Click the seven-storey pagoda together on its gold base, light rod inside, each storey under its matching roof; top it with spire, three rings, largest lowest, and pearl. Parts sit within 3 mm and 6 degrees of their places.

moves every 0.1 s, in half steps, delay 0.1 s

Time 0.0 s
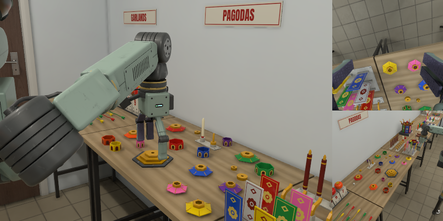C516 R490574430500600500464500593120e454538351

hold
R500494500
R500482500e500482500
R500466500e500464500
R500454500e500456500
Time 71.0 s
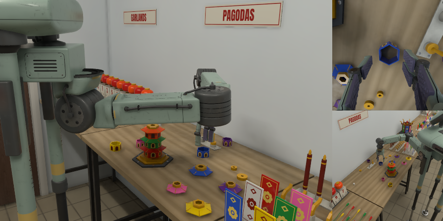C516 R535609539499600499565501576060e528551449

hold
R500502500
R501512502
R502524504
R502536504
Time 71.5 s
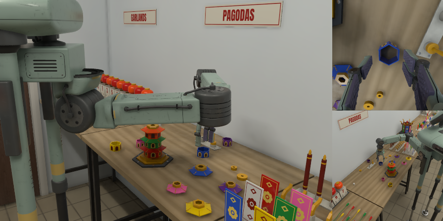C516 R535611539500600499565501576060e528552449

R501544502
R501538502502500499500
R500524500
hold
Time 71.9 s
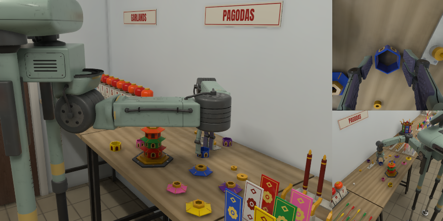C516 R535618539500600500565500576060e528556449

hold
hold
R501500502500500500460
R501500502500500500460
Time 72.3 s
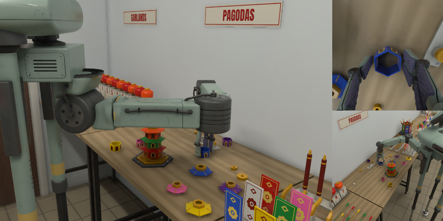C516 R535620539500600500565500576060e528556449

R500500500500500500460
R500500500500500500460
R500500500500500500460
R500500500500500500490
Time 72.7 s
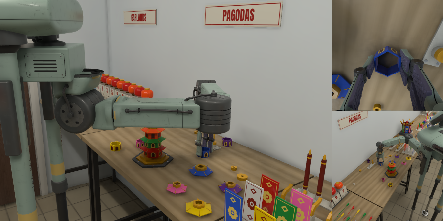C516 R535620539500600500565500576046e528556449

R500500500500500500490
R500500500500500500490
hold
hold
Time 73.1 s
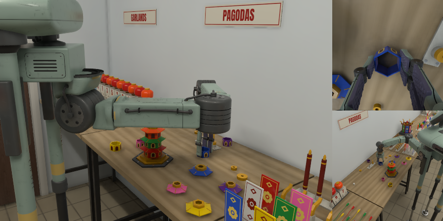C516 R535620539500600500565500576045e528556449

hold
hold
R500488500
R499470498
R492444497
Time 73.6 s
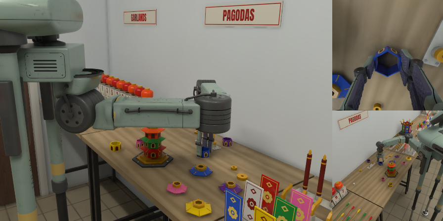C516 R535618539500600500565500576045e528555449

R482426496501502502500
R465416493500508500500e496466493
R447412489498512501500e495460494
R437416487498512501500
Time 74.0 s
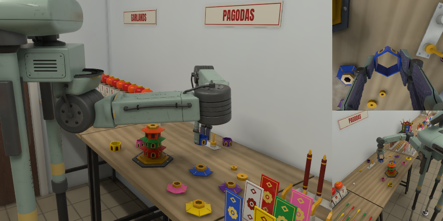C516 R529601538500600500568499573045e527546447

R430416486498514501500
R425426484499514503500
R415438482501514502500
R405460481501514502500
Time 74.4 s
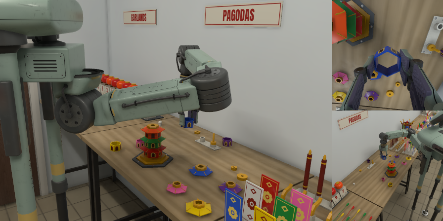C516 R516586535500600500574500567045e526538446

R400482479498514501500
R402498480499514503500
R412504481499512503500
R436504488499508503500
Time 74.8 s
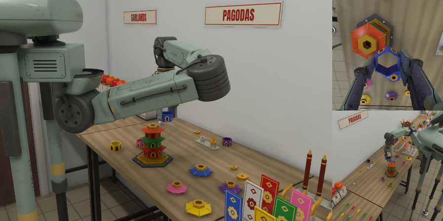C516 R493580530501600500582499558045e524531446

R458504492499504503500
R480504496
hold
hold
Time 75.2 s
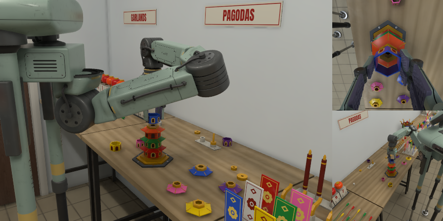C516 R485581528500600500583500556045e523529446

hold
R500504504500502500500
R499510507
R500516504
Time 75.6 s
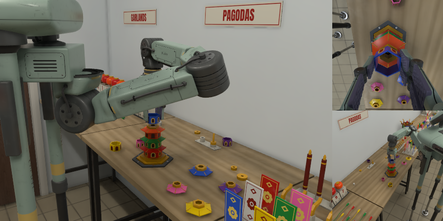C516 R485581528499600500583501555045e524530447

R501518502
R500518500502500499500
R500518500
R500520500
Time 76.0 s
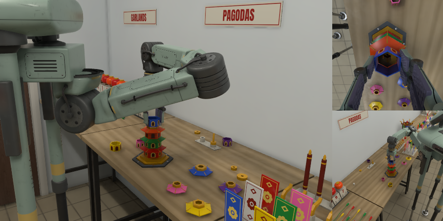C516 R485585529500600500584500555045e524531447

R500522500
R500524500
R502530499500500500500
R503530501
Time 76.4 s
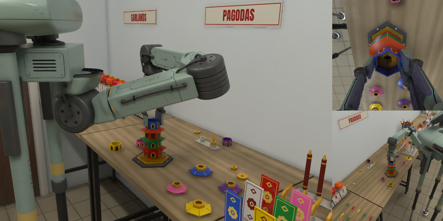C516 R485587529500600500584500555045e524532447

hold
hold
R502518499
R500508500
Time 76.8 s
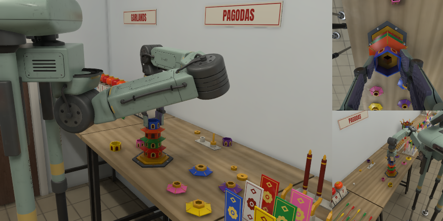C516 R485587529500600500584500555045e524532448

R501502502
R501500502500500500511
R501498502
hold
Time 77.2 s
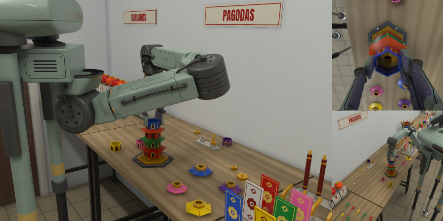C516 R485587529500600500584500555046e524532447

hold
R499498498
R500486500
R502474499500500500493
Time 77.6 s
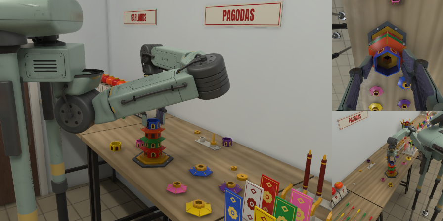C516 R485586529500600500584500555056e524531447

R510464493
R521462485500502500500
R547480469500506500500e494512454
R571506455500510500500
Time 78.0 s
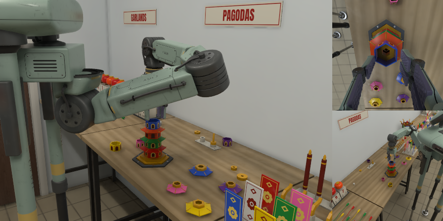C516 R489578527500600500584500554049e523530441

R585526446500512500500
R587536445499512498500
R585540446499510498500
R585544446499510498500
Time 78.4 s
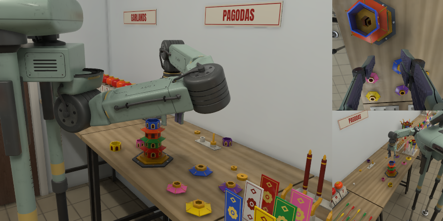C516 R505583517500600501588500547049e521537429

R581548448500512500500
R578556450500512500500
R559566461499512498500
R537572477499510498500
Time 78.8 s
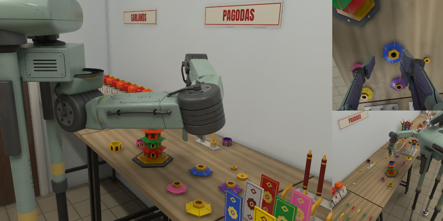C516 R523594505499600501592500540049e516545416

R520560490499506498500
R507540496499504498500
R500518500
hold
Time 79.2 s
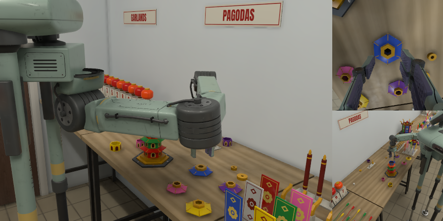C516 R529607502500600500594500534049e515551413

hold
R499510503
R499524503
R501538502500502500500
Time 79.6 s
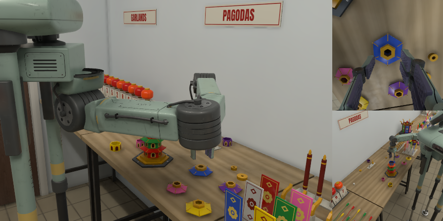C516 R529609502500600500594500534049e516553413

R501544502
R500536500e501524502
R500522500e501520497
R500510500
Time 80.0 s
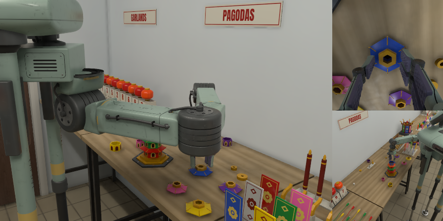C516 R529617503500600500594500533049e516557413

hold
hold
R500500500500500500460
R500500500500500500460
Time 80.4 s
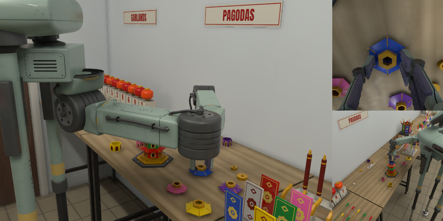C516 R529618503500600500594500533049e516558413

R500500500500500500460
R500500500500500500460
R500500500500500500464
hold
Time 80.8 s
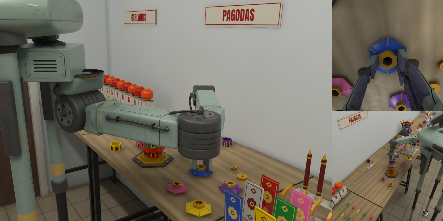C516 R529618503500600500594500533036e516558413

hold
hold
hold
hold
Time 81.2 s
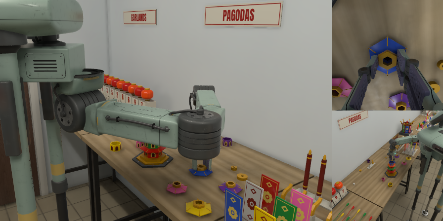C516 R529618503500600500594500533035e516558413

R500488500
R498474501
R496452502500498500500
R491434504
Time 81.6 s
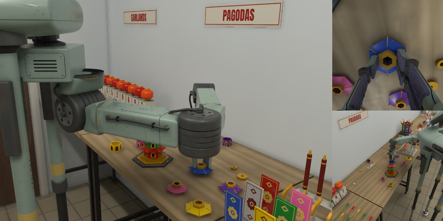C516 R529615503500600500594500533035e516556413

R476420514500496500500
R463416523500492500500
R455416527498490501500
R454418528499490503500
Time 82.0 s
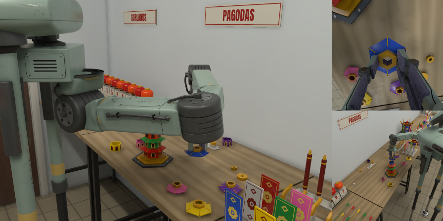C516 R522596506501600500593499538035e517545417

R454420528501490502500e502438530
R452424529500490500500e495422530
R440432537500490500500e500434540
R430448544501488502500e507454550
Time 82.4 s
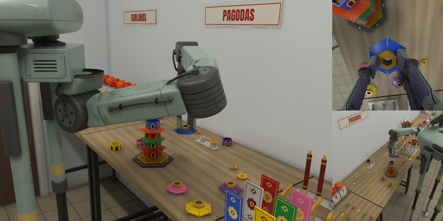C516 R511579512501600500589499545035e517530425

R423472548501488502500e514472560
R420492549501490502500e521490568
R422502546501490502500e519494569
R435504540501492502500e511488562
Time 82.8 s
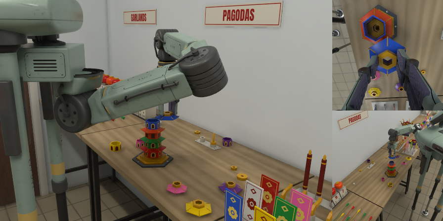C516 R494573523501600500585499552035e521526439

R454504528e505488545
R472504516500498500500
R488502508
hold
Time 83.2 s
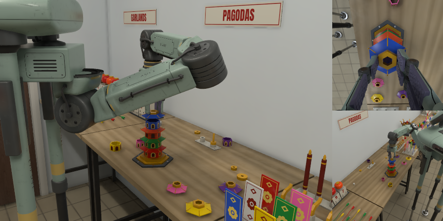C516 R485574528501600500584500555035e521523446

hold
hold
R504506503500498500500
R504514504
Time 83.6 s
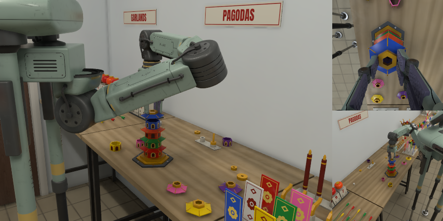C516 R485575528500600500583500555035e521524446

R502518504
R500520500
R500522500
R500522500501500502500
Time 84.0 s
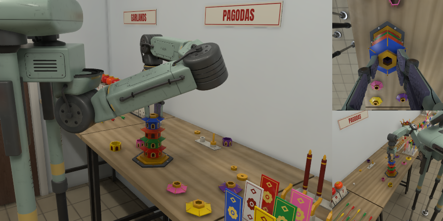C516 R485579529500600500583500556035e522525446

R500524500
R502530499
R502530499
hold
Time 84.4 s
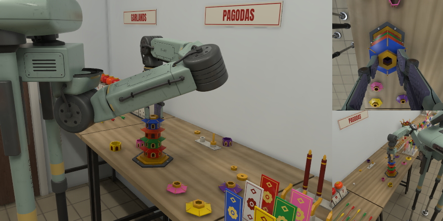C516 R485579529500600501583500556035e522526446

hold
R502518499
R500508500
R500504500
R500500500498500501511
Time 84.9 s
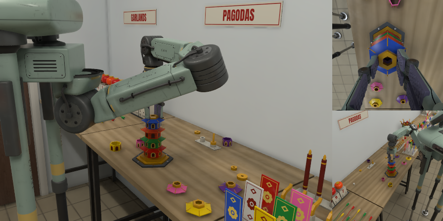C516 R485579529500600501583500556035e522526446

hold
hold
hold
R500496500499500498509
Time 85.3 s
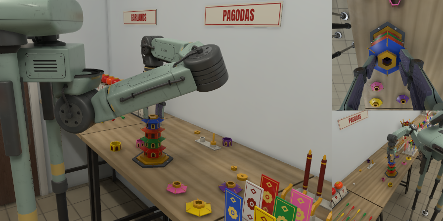C516 R485579529499600500583501556046e522526446

R500486500
R496478502
R481476512500494500500
R464482527500488500500
